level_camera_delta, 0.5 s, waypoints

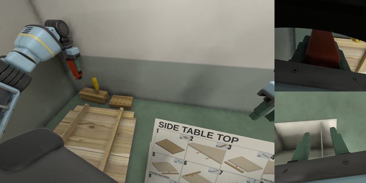R 408 271 197, 0 100 1, 100 0 -9, 40. L -376 285 554, 1 100 0, 96 -1 -26, 42. Base. Head 25 40. Camera 536, 0 64 77, 100 0 0

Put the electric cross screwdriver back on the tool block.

R500500500 L518523500500500501490 B500500500 E500500
